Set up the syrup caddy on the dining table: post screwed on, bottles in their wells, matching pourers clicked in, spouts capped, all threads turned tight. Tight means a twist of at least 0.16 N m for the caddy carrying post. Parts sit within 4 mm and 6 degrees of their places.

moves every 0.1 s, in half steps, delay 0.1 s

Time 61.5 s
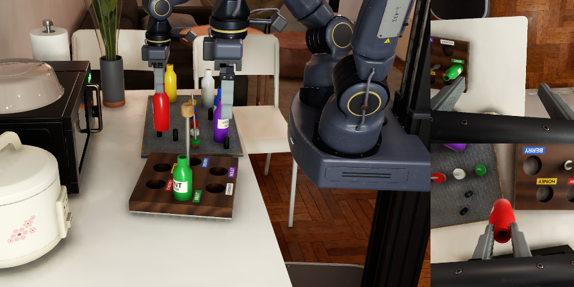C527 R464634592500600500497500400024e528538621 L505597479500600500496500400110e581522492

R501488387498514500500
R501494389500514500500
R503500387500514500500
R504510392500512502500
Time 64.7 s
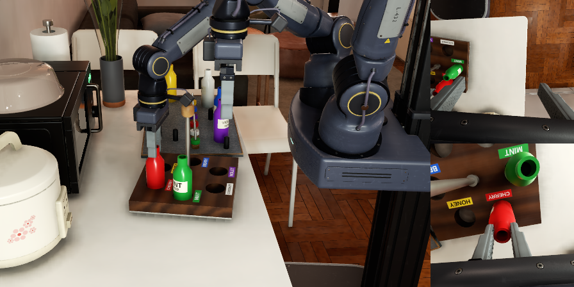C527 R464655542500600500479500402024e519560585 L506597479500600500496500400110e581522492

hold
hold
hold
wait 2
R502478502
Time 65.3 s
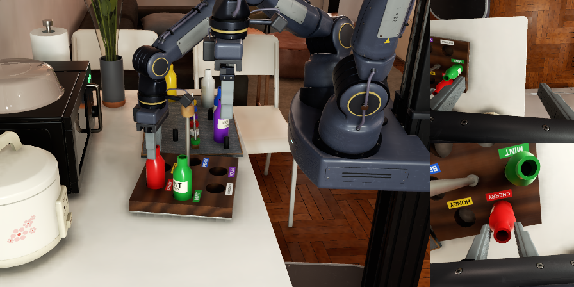C527 R464656542500600500479500402036e519561585 L505597479500600500496500400110e581522492

R503458504
R508438515
R516432530500498500512
R527438556500492500500
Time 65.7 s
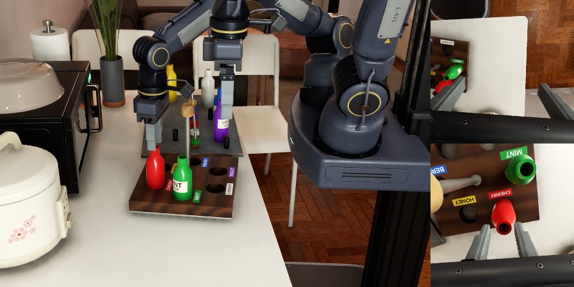C527 R465648543500600500479500402036e521556587 L505597478500600500496500400110e581522492

R536448577500488500500
R542460594500488500500
R546472597500488500500
R548484597502488500500
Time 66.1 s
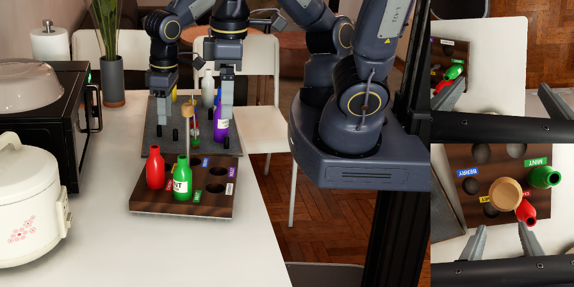C527 R472637557500600500486499401048e528542599 L506597479500600500496500400110e581522492

R550488595502488500500
R552490596500488498500
R554490596500488498500
R556490596500488500500
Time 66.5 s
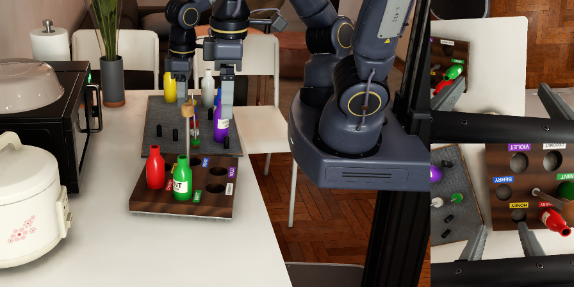C527 R482635577500600500495500400048e536532613 L505597479500600500496500400110e581522492

R556488594500488500500
R556490596500488500500
R556496594502488498500
R556506592502488498500
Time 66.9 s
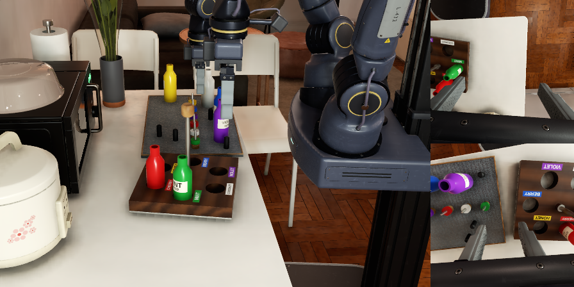C527 R493633597499600499504499400048e547525628 L506597479500600500496500400110e581522492

R555516590500490500500
R548530581500492500500
R539540568500494500500
R526540544
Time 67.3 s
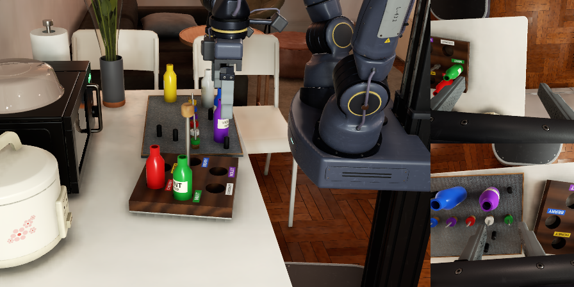C527 R504636615500600499511500401048e556523638 L506597479500600500496500400110e581522492

R515532522
R507518509
hold
R502500500
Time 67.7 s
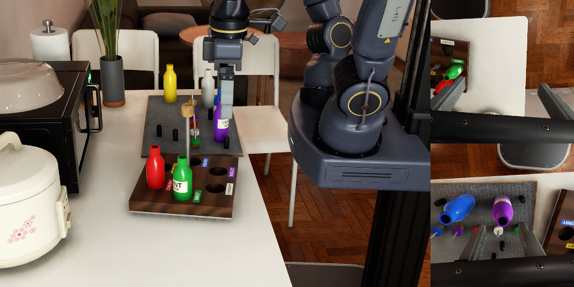C527 R508643622500600500513500401048e554524640 L505597479500600500496500400110e581522492

hold
R500502500
R500518498
R502536498
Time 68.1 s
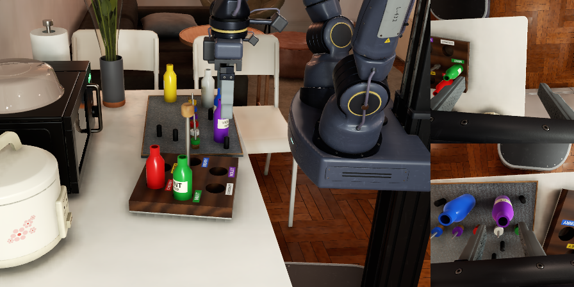C527 R507644622500600500512500401048e554524640 L506597479500600500496500400110e581522492

R502546498
R502544500500498500500
R502532500
R502518500500500500470
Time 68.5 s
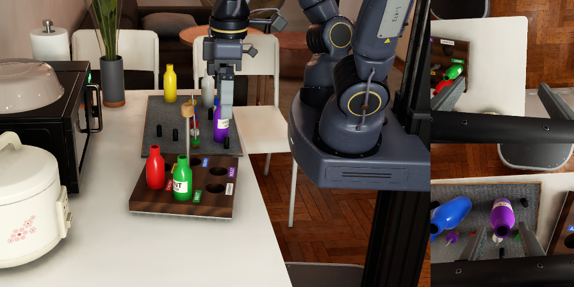C527 R507653621500600500513500401048e546527637 L505597479500600500496500400110e581522492

R502510500
R502504500
hold
hold
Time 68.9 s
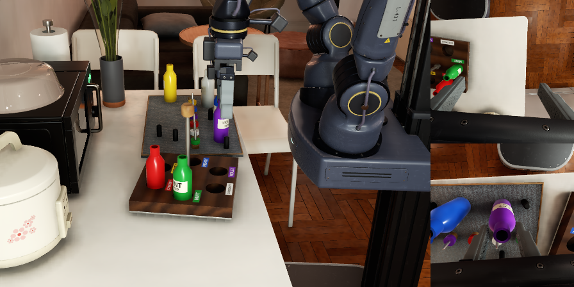C527 R507655621500600500513500401039e543528636 L505597479500600500496500400110e581522492

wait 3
R502500500500500500494
R502496500
R502482500
R500460500
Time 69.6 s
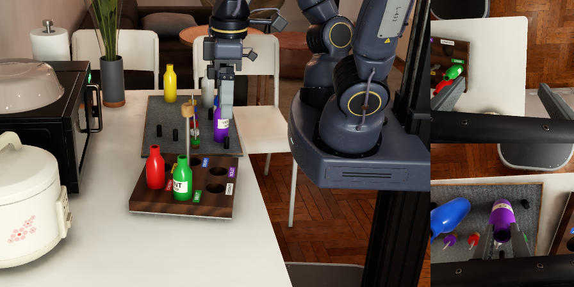C527 R508655621500600500513500401023e543528636 L505597479500600500496500400110e581522492

R499434492500498502500
R497416479500494502500
R492420455500492500500
R487436430500492500500
